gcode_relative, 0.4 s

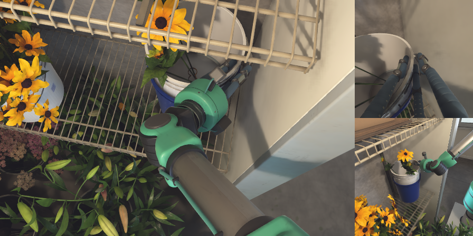R 292 -636 342, -43 -81 -40, -78 11 62, 30. Camera 363 -232 1065, 6 -33 -94, -98 -20 1

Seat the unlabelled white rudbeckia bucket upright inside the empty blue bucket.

G91 G1 X-2.1 Y-3.1 Z-23.9 A1.1 B-0.8 C-0.3 S0.2
